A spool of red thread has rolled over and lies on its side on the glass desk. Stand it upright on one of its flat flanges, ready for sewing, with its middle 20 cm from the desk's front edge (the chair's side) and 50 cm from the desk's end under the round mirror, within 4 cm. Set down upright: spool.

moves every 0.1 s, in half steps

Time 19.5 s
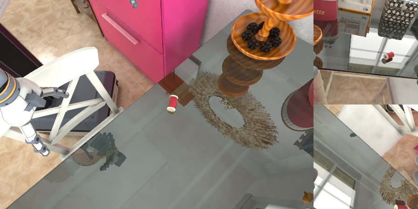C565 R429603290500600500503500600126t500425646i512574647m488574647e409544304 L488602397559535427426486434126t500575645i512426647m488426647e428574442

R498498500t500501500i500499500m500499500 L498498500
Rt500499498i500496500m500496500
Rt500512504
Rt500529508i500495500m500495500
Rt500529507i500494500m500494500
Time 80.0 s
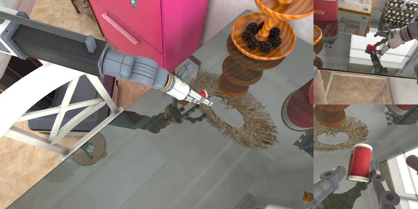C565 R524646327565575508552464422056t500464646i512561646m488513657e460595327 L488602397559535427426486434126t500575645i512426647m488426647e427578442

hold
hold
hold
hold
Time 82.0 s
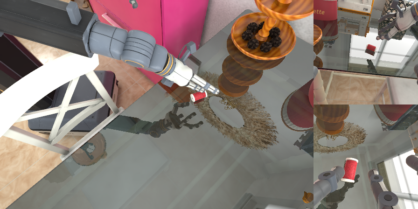C565 R524624327565575508552464422056t500463646i512561646m488510656e460574327 L488602397559535427426486434126t500575645i512426647m488426647e428574442

hold
hold
hold
Rm500505501
Rt500493502i500503501m500517501
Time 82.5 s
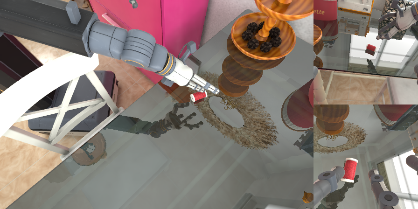C565 R524624327565575508552464422057t500462646i512561646m488512656e460574327 L488602397559535427426486434126t500575645i512426647m488426647e428574442

Rt500483503i500507501m500531500
Rt500468500i500510500m500550494
Rt500469498i500509500m500551491
Rt500480497m500537491
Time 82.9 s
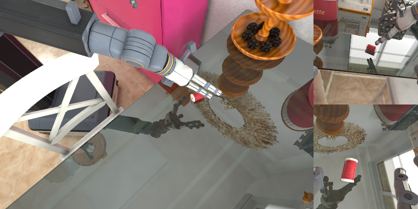C565 R524624327565575508552464422118t500430647i512573647m488556655e460574327 L488602397559535427426486434126t500575645i512426647m488426647e428574442

Rt500491498i500503500m500521493
Rt500497499m500516493
Rm500515493
R496500502502502500500t500506500i500494500m500503495
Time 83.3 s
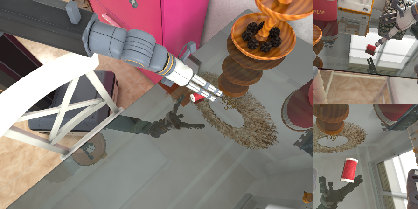C565 R524624327565575508552464422126t500425646i512574647m488570650e460574327 L488602397559535427426486434126t500575645i512426647m488426647e428574442

R490508503506506502500t500512500i500488500m500494496
R482520505510512507500i500489500m500491497
R478526507513516509500t500510499i500490499
R478528507515520511500t500507499i500489499m500492498
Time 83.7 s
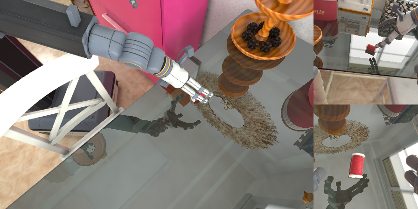C565 R520629328563578508546472416105t500439646i512560647m488561647e458576328 L488602397559535427426486434126t500575645i512426647m488426647e428574442

R484524507515520511500t500506500i500489500m500490500
R492520506513516509500t500506500i500488500m500489500
R498512502512512507500t500507500i500487500m500488500
R500508500508510504500t500507500i500488500m500489500
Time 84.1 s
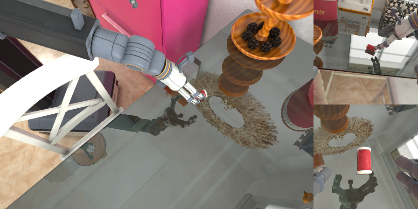C565 R519633329559580509537483409083t500447646i512545646m488547647e459579328 L488602397559535427426486434126t500575645i512426647m488426647e428574442

R498502500t500507500i500488500m500489500
Rt500508500i500488500m500488500
Rt500509500i500489500m500488500
Rt500509500i500495500m500489500
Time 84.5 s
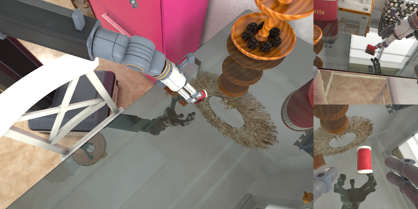C565 R519634329558581509536484408060t500456646i512532647m488534647e459579328 L488602397559535427426486434126t500575645i512426647m488426647e428574442

Rt500509500i500496500m500495500
Rt500512500m500496500
Rt500501500i500497500
Rt500504499i500495499m500494499
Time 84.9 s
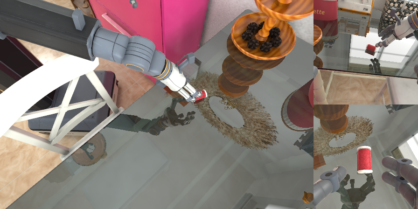C565 R519634329558581509536484408048t500465646i512529647m488529647e459579328 L488602397559535427426486434126t500575645i512426647m488426647e428574442

R500500500t500504500i500499500m500499500
R508508502t500505499i500499499m500498499
R516520503502500496500t500503500i500502500m500502500
R522530503502500494500t500502500
